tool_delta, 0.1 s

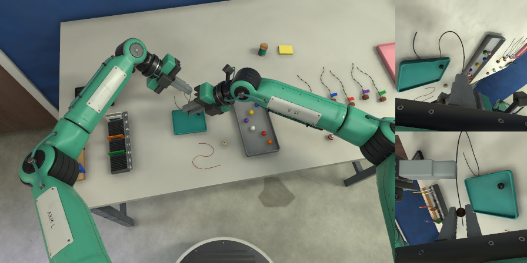R -24 776 414, -73 69 1, 69 73 -1, 15. L -29 774 484, 75 65 -16, 65 -65 39, 0. Camera 863, 0 92 40, 100 0 0

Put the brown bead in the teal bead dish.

R500500500500500500495 L485491501499501496501
